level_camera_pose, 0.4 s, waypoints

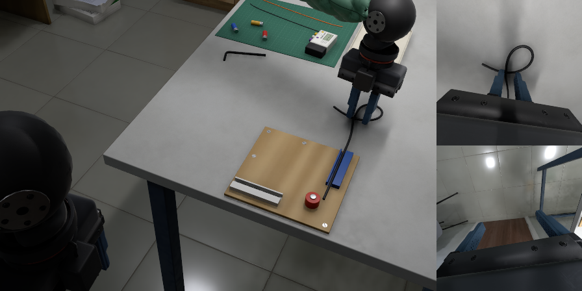R -154 488 252, 0 100 0, 34 0 94, 110. L 277 685 764, -8 99 -11, 82 0 -58, 22. Camera 1482, 0 71 70, 100 0 0
R462622313500600500534500594110 L569671441492599489582500442022

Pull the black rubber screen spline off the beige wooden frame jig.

L569667441
